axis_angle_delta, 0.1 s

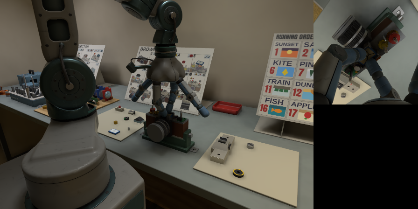R 386 5 119, 0 0 -100, 100 3 0, 6, tips 0 -12 158, 124 0 138, 0 13 157, -124 0 138. Base. Camera -90 -313 350, 75 56 -35, 59 -81 -3

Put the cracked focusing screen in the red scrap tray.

position: 0.0 0.0 0.0; gripper: 0.0; thumb: 0.0 0.4 0.0; index: 0.0 0.0 0.0; middle: 0.0 -0.3 0.1; ring: 0.0 0.0 -0.1
